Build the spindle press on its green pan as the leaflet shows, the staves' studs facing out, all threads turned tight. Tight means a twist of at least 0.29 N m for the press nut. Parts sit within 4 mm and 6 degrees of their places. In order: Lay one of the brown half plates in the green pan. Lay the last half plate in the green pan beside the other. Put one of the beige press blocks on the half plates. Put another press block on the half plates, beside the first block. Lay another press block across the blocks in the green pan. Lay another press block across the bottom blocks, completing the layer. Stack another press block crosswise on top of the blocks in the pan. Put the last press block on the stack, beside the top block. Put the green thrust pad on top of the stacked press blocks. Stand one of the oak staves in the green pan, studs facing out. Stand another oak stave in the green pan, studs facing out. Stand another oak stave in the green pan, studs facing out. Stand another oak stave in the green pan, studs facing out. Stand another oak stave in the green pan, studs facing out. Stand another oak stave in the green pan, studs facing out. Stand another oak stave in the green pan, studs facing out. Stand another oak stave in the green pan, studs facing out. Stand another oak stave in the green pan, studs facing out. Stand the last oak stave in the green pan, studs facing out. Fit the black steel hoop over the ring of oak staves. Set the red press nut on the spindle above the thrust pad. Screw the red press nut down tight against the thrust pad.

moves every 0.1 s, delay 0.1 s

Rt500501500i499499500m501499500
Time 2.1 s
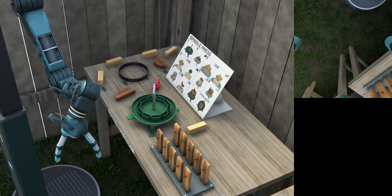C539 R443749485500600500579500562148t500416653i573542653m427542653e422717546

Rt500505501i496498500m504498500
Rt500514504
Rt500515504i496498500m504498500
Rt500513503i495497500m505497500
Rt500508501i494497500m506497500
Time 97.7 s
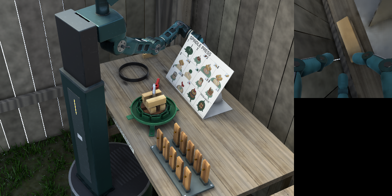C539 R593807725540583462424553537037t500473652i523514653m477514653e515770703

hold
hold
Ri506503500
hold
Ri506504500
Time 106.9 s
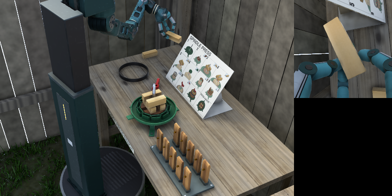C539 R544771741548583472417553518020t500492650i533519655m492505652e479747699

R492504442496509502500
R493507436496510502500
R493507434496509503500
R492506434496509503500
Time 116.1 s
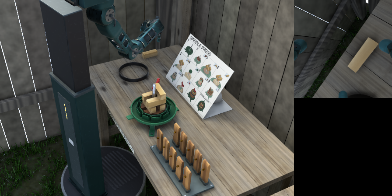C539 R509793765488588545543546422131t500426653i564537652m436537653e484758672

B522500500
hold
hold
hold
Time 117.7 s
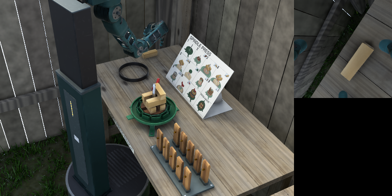C539 R513802766483591539541542419131t500426653i564537652m436537653e490759677

hold
hold
hold
R499508504
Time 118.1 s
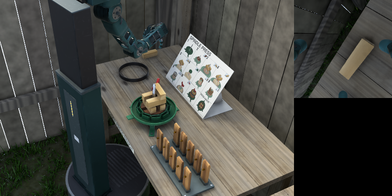C539 R512804765482591537540541418131t500426653i564537652m436537653e489759677

R498515507
R497519508
R497518508
R497516506
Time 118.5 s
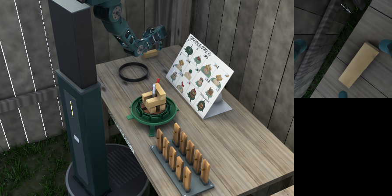C539 R511810768482591537540541418131t500426653i564537652m436537653e490758679

R498511505
R499506502
hold
R500500500
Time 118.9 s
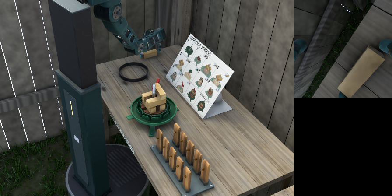C539 R510815770482591537540541418131t500426653i564537652m436537653e490756681

hold
Ri494497501m504497500
Ri489494502m509495502
Rm509495502
Ri492495501m508495501
Ri493496500m506496500
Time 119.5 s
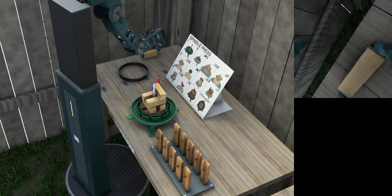C539 R510814770482591537540541418121t500426653i556533654m442533654e490756681

Ri492495501m507496501
hold
Rm507496501
hold
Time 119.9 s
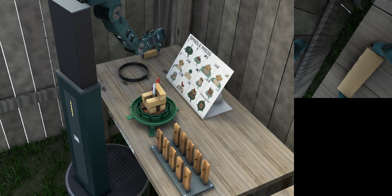C539 R510815770482591537540541418119t500426653i555532654m443533654e490756681

Ri493496500
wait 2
R500489500500501500500
R500479499501502501500
R500474491505507505500
R500474479508513511500
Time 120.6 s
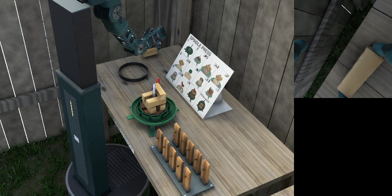C539 R510810770482591538539542418119t500426653i555532654m443533654e490757680

R500476460508515515500
R501478445507514517500
R500480437505511516500
R498480435503510514500
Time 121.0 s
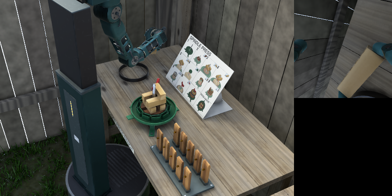C539 R511800755474582552513556418119t500426653i555532654m443533654e482766662

R497481434501509512500
R497481434499508511500
R497481434497509509500
R497482434496510507500
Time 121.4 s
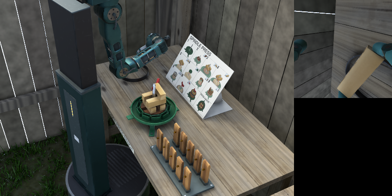C539 R510791727468575558491559419119t500426653i555532654m443533654e471771646

R496483434494512507500
R496484434493514507500
R496485436493517507500
R496487438493520508500
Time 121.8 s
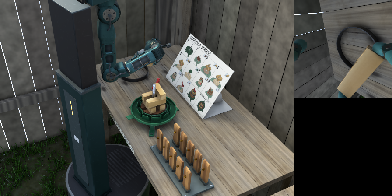C539 R508783699471576559470551419119t500426653i555532654m443533654e458771641

R496488443494522508500
R497489448496523508500
R498490453498524507500
R499491456500524506500
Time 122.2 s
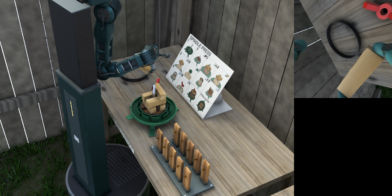C539 R507777674482577561441541431119t500426653i555532654m443533654e451771645

R500491457501525505500
R502492455500527504500
R503492450499528503500
R505493444498529503500
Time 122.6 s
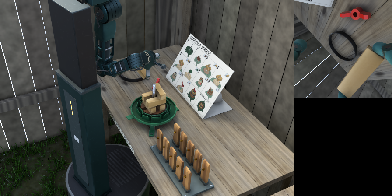C539 R507773656502575566417537459119t500426653i555532654m443533654e452770652

R508493438494526502500
R511495435488521502500
R514497438480512498500
R516499446474503493500
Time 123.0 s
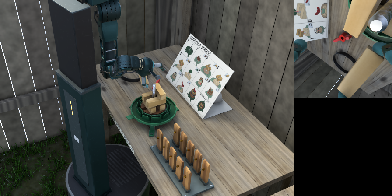C539 R511770631523581554406533490119t500426653i555532654m443533654e461771645

R512502463472494489500
R506505482474488488500
R502508495482489491500
R500509500489493494500
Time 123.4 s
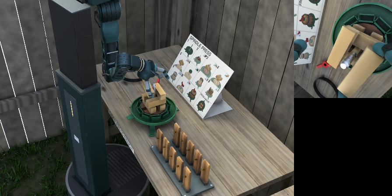C539 R516772614534591524413540472119t500426653i555532654m443533654e463771639

R500507500
hold
R500500499500500500500
hold
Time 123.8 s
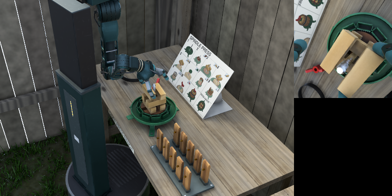C539 R516774613537591517417541463119t500426653i555532654m443533654e461771644

R500500501
R501503501500499502500
R501506500499499503500
R501508499
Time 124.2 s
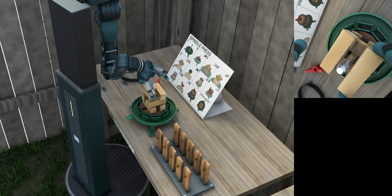C539 R516775613536592517417540462119t500426653i555532654m443533654e461771644

R500508500
R500506500
R500504500
R500503500
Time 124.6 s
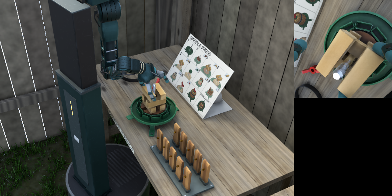C539 R517778613535592516416539461119t500426653i555532654m443533654e461771645

hold
hold
hold
Ri506503500m495503500
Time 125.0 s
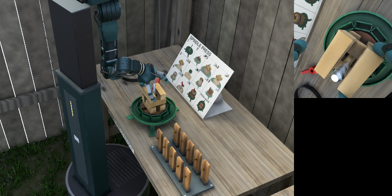C539 R517779613535592516416539461119t500426653i555532654m443533654e460771646

Ri507504499m494503499
Ri508505499m493504499
Ri507504499m493504499
Rm497502499
